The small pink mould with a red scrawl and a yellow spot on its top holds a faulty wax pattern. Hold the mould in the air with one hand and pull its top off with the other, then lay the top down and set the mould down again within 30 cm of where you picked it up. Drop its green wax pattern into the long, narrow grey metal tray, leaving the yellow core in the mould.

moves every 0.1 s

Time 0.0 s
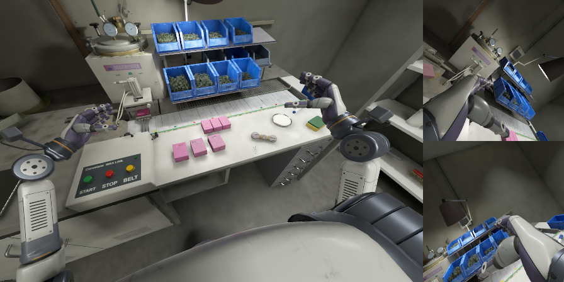C549 R566558353421510561552458574096t515488623i521606624m504606625r487607622l472604602e591627252 L412578345585505553552507415097t515512623i521394624m504394625r487393622l472396602e402624232

hold
R500497500 L500497500
R500490500e500491501 L500490500e500491500
R500482500e500482499 L500482500e500482500
R500478500e499476497 L500478500e501477499
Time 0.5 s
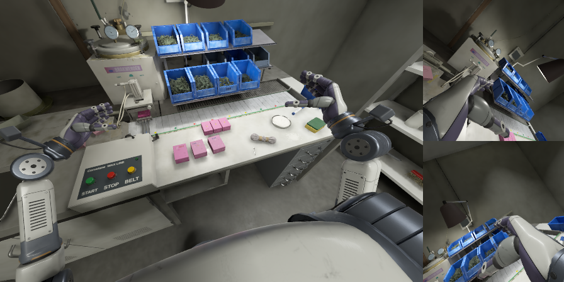C549 R566557353421510561552458574096t515488623i521606624m504606625r487607622l472604602e592628252 L412578345585505553552508415097t515512623i521394624m504394625r487393622l472396602e402625232

R500483499e499481497 L500483500e501481499
R500490500e499489499 L500490500e501489499
hold
hold
hold
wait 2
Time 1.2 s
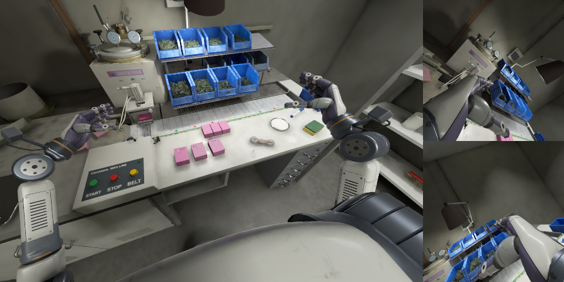C549 R566558353421510561552458574096t515488623i521606624m504606625r487607622l472604602e591627252 L412578345585505553552507415097t515512623i521394624m504394625r487393622l472396602e402624232

B500498500
B500492500
B500482500
B500470500
B500459500
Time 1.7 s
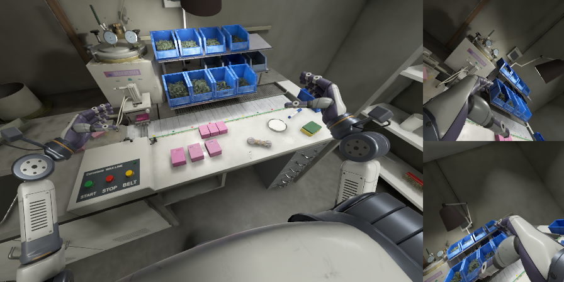C549 R567557353421510561552458574096t515488623i521606624m504606625r487607622l472604602e592627252 L413578346585505553552507415097t515512623i521394624m504394625r487393622l472396602e403624232

B500449500
B500443500
B500437500
B500433500
B500431500
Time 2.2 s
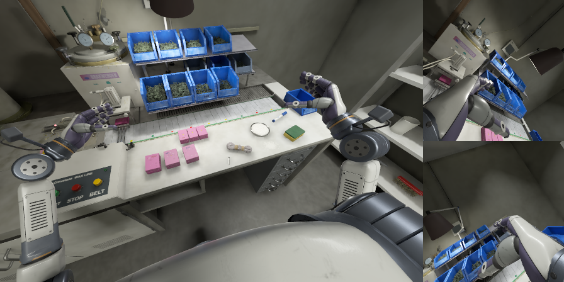C549 R566558353421510561552458574096t515488623i521606624m504606625r487607622l472604602e591627252 L412578345585505553552507415097t515512623i521394624m504394625r487393622l472396602e403624232

B501430500
B501432500
B500435500
B499440500
B500447500
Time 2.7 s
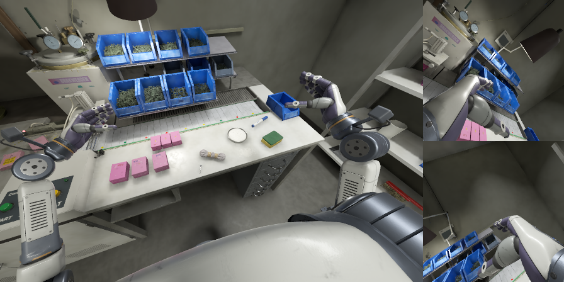C549 R566558353421510561552458574096t515488623i521606624m504606625r487607622l472604602e591627251 L412578345585505553552507415097t515512623i521394624m504394625r487393622l472396602e402624232

B501456499
B500465500
B499476500
B500488500
hold
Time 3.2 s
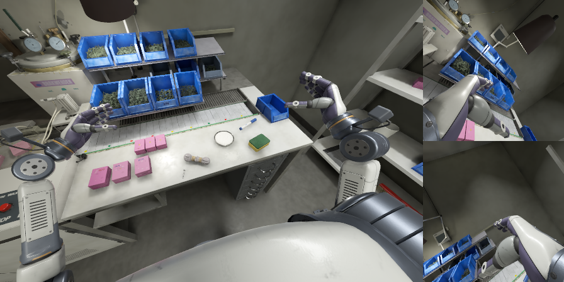C549 R566558353421510561552458574096t515488623i521606624m504606625r487607622l472604602e591627252 L412578345585505553552508415097t515512623i521394624m504394625r487393622l472396602e402624232

hold
hold
hold
hold
hold
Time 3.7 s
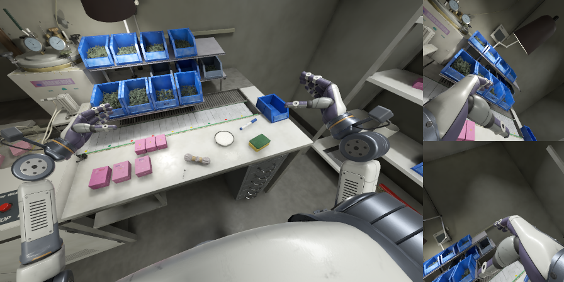C549 R566558353421510561552458574096t515488623i521606624m504606625r487607622l472604602e591627252 L412578345585505553552508415097t515512623i521394624m504394625r487393622l472396602e402624232

hold
hold
hold
hold
Lr500503501
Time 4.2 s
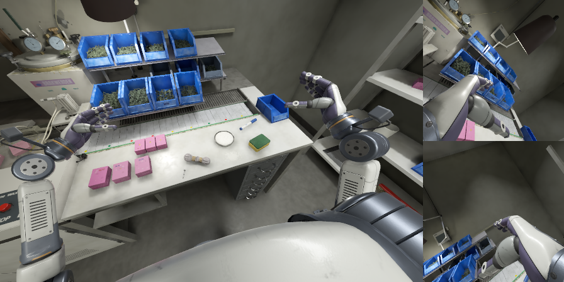C549 R566558353421510561552458574096t515488623i521606624m504606625r487607622l472604602e591627252 L412578345585505553552508415097t515512623i521394624m504394625r487393622l472396602e402624232

Li501500500m501500500r500525500l501510505
Li502500500m502500500r501555484l504540505
Li502500500r502557458l507562483
Lr502535448l506550456
Lr501511467l503522457
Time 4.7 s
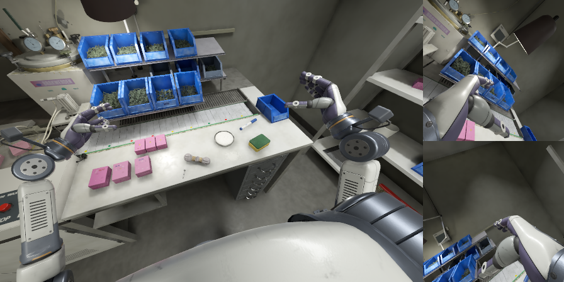C549 R566558353421510561552458574096t515488623i521606624m504606625r487607622l472604602e591627252 L412578345585505553552507415097t515512623i523395624m506394625r489459582l479460585e402624232

Lr501502489l500501478
Lr500500498l500499494
Lr500500498l501500498
Ri499500500m500491500r500498500 Ll501500498
Ri497500500m500470494r500475500l501490505 Lr500500498
Ri495500500m501448474r501445484l504460505 Lr500500498l500500498
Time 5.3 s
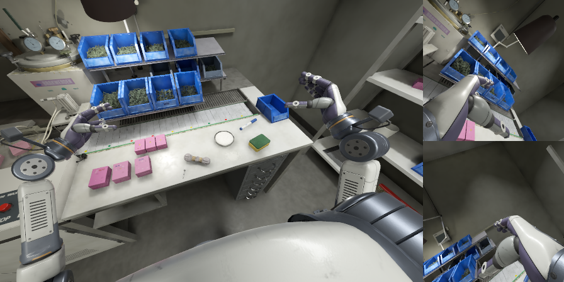C549 R566558353421510561552458574096t515488623i520606624m504593624r487598622l472602604e591627252 L412578345585505553552507415097t515512623i523394624m506394625r490460568l479461561e402624232

Ri495500500m502451454r502442458l507438483
Rm502472458r502465448l506450456 Ll500500499
Rm501492477r501489468l503478457 Lr500500499
Rl500499478
Rm500500498r501500498l500501494
